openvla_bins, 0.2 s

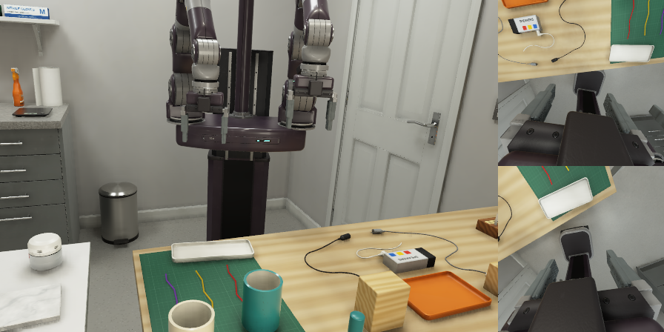R -121 -77 1052, -5 95 30, -100 -4 -5, 94. L 156 -109 1005, -5 95 30, -100 -4 -5, 94. Base. Camera 1322, 5 -95 -29

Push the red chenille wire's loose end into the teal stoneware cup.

140 146 112 116 125 118 255 128 128 128 128 128 128 255 128 128 128
